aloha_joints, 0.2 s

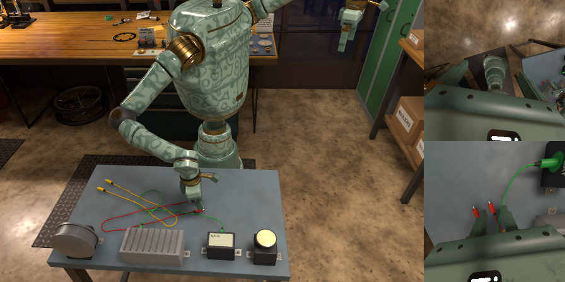R joints -32 55 23 108 89 -91 -10, 276 -501 66, 13 7 -99, 62 -78 2, 32. L joints 126 20 -106 70 161 -120 88, 511 133 477, 0 0 -100, 0 -100 0, 110. Torso joints 435. Base. Camera 723 -1021 937, -45 61 -65, 83 56 -4
[2.205, 0.354, -1.850, 1.214, 2.812, -2.100, 1.536, 1.00, -0.559, 0.964, 0.398, 1.884, 1.551, -1.581, -0.172, 0.29, 0.435, 0.000, 0.000, 0.000]

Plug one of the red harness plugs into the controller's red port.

[2.205, 0.354, -1.850, 1.214, 2.812, -2.100, 1.536, 1.00, -0.574, 0.955, 0.392, 1.877, 1.554, -1.577, -0.315, 0.29, 0.435, 0.000, 0.000, 0.000]
